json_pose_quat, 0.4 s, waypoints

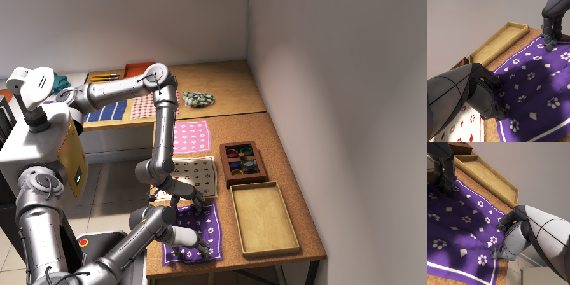R 498 -306 797, 1 0 -100, 100 -2 1, 56, tips 14 23 135, 24 92 138, 6 98 136, -11 102 132. L 501 -125 797, 1 0 -100, -100 3 -1, 65, tips 12 -14 135, 24 -92 137, 6 -99 136, -11 -100 131. Base. Camera 543 -985 1805, 6 78 -63, 99 -11 -4
{"right": {"position": [0.498, -0.306, 0.797], "rotation": [0.005, 0.714, 0.700, 0.003], "gripper": 0.056, "thumb": [0.014, 0.023, 0.135], "index": [0.024, 0.092, 0.138], "middle": [0.006, 0.098, 0.136], "ring": [-0.011, 0.102, 0.132]}, "left": {"position": [0.501, -0.125, 0.797], "rotation": [0.005, -0.697, 0.717, -0.003], "gripper": 0.065, "thumb": [0.012, -0.014, 0.135], "index": [0.024, -0.092, 0.137], "middle": [0.006, -0.099, 0.136], "ring": [-0.011, -0.100, 0.131]}, "base": [0.000, 0.000, 0.000]}

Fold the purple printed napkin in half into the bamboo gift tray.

{"right": {"position": [0.499, -0.306, 0.793], "rotation": [0.007, 0.715, 0.699, 0.006], "gripper": 0.049, "thumb": [0.012, 0.020, 0.133], "index": [0.024, 0.089, 0.135], "middle": [0.006, 0.093, 0.135], "ring": [-0.011, 0.097, 0.132]}, "left": {"position": [0.503, -0.125, 0.793], "rotation": [0.008, -0.698, 0.716, -0.006], "gripper": 0.067, "thumb": [0.011, -0.011, 0.134], "index": [0.024, -0.095, 0.135], "middle": [0.006, -0.098, 0.136], "ring": [-0.011, -0.097, 0.131]}}
